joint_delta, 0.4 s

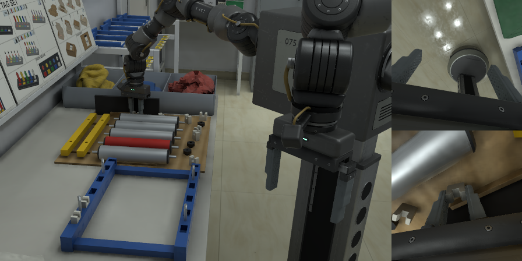R joints 37 105 -100 77 -30 23 -132, 101 -797 38, 0 1 -100, 44 -90 -1, 29. L joints 130 27 -130 90 -71 35 147, 564 287 333, 0 0 -100, 0 -100 0, 110. Torso joints 756. Base. Camera 1097 598 691, -64 -66 -39, -73 68 3

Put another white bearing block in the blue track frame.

R416538589543496506519471 L499502500501501499500500 T501 B500500500
